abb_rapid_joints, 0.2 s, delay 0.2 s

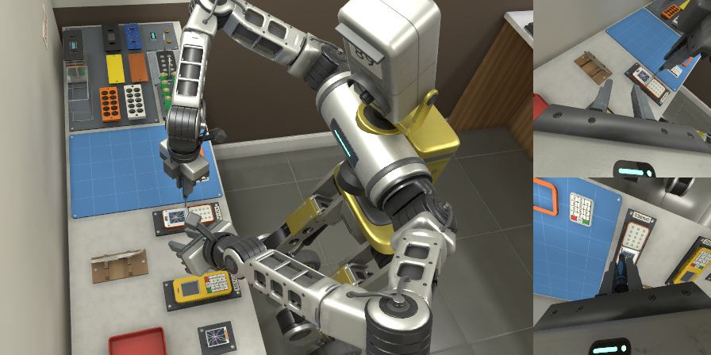R joints 115 30 -117 106 -72 72 41, 418 -111 108, 0 0 -100, -44 90 0, 16. L joints 121 41 -132 118 -92 12 -163, 461 42 139, 37 -67 -64, -88 -48 0, 34. Torso joints 348. Base. Camera 572 534 1006, -30 -54 -78, -93 34 12
T_ROB_R: MoveAbsJ [115.1,30.4,-117.4,105.9,-72.1,71.6,41.5], vmax, fine, tool0;
T_ROB_R: g_MoveTo 15.7;
T_ROB_L: MoveAbsJ [120.6,40.9,-132.1,117.7,-92.1,12.5,-163.4], vmax, fine, tool0;
T_ROB_L: g_MoveTo 34.2;
Set_torso [347.9];
Set_base [0.0,0.0,0.0];

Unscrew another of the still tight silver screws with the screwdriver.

T_ROB_R: MoveAbsJ [110.9,31.6,-112.4,105.7,-75.2,75.3,-11.4], vmax, fine, tool0;
T_ROB_R: g_MoveTo 0.3;
T_ROB_L: MoveAbsJ [120.5,40.8,-132.2,117.6,-92.4,12.4,-163.1], vmax, fine, tool0;
Set_torso [348.8];
